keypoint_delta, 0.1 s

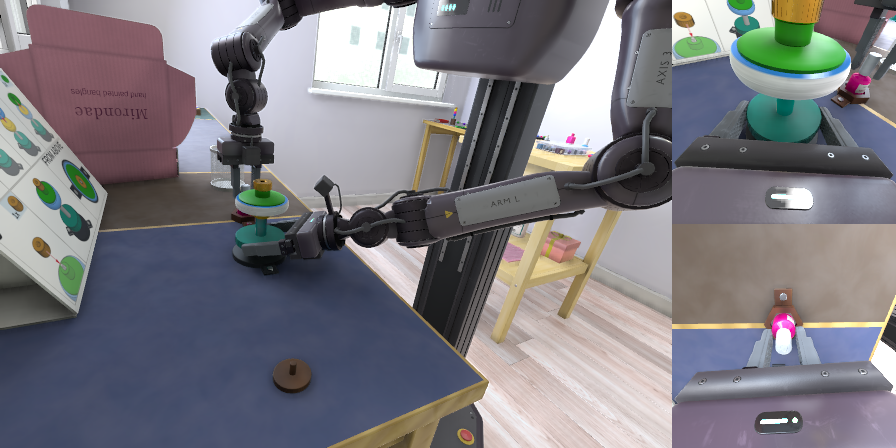R -173 268 729, 0 100 0, 85 0 52, 30. L -104 296 572, -93 31 20, 21 0 98, 90. Base. Camera 1173, 5 40 92, 99 -12 0

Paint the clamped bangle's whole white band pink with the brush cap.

R499500499515500510486500492 L499500501500499494502500506 B500500500
